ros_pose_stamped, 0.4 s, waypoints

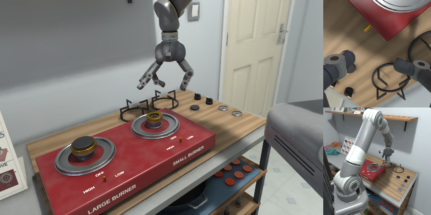R 517 341 995, 1 1 -100, 27 96 1, 57, tips 0 -46 173, 30 119 162, 0 34 161, -30 125 157. Base. Camera -275 455 1289, 90 -8 -43, -12 -99 -6
pose: {position: {x: 0.5174, y: 0.3414, z: 0.9952}, orientation: {x: 0.139, y: 0.990, z: 0.007, w: 0.002}}
gripper: {position: 0.0569}
thumb: {thumb_x: 0.0000, thumb_y: -0.0464, thumb_z: 0.1729}
index: {index_x: 0.0303, index_y: 0.1186, index_z: 0.1622}
middle: {middle_x: 0.0000, middle_y: 0.0338, middle_z: 0.1605}
ring: {ring_x: -0.0303, ring_y: 0.1250, ring_z: 0.1567}
base: {forward: 0.0000, left: 0.0000, turn_left: 0.000}

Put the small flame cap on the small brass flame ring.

pose: {position: {x: 0.5788, y: 0.2637, z: 0.9752}, orientation: {x: -0.071, y: 0.997, z: 0.007, w: -0.001}}
gripper: {position: 0.0439}
thumb: {thumb_x: 0.0000, thumb_y: -0.0388, thumb_z: 0.1666}
index: {index_x: 0.0303, index_y: 0.1230, index_z: 0.1580}
middle: {middle_x: 0.0000, middle_y: 0.0312, middle_z: 0.1590}
ring: {ring_x: -0.0303, ring_y: 0.1225, ring_z: 0.1592}
base: {forward: 0.0001, left: 0.0000, turn_left: 0.000}
